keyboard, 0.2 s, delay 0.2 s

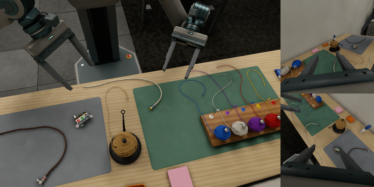R -184 524 352, 43 87 -23, -54 4 -84, 103. L 158 554 396, -37 31 -88, -92 2 39, 76. Base. Camera 1519, 4 88 48, 100 -4 0

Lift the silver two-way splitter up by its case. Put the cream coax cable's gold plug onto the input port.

R> a3 f36 s29 i3 e4 j3 x10 L> a22 f29 s23 i3 e4 l2 x21
